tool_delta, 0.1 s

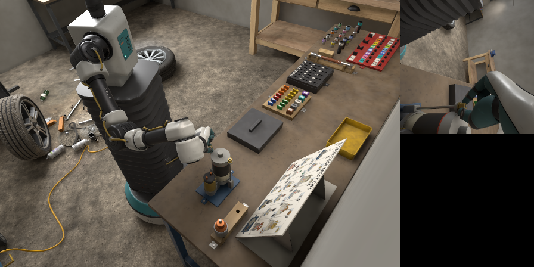R -38 769 639, 46 86 22, -23 -13 96, 2, tips 16 35 124, 16 58 125, 7 45 63, -10 42 56, -22 41 51. Base. Camera 970, -7 73 68, 100 10 0

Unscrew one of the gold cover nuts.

R500500499500500500499t499513495i503485494m500500500r500500500l500500500 B500500500
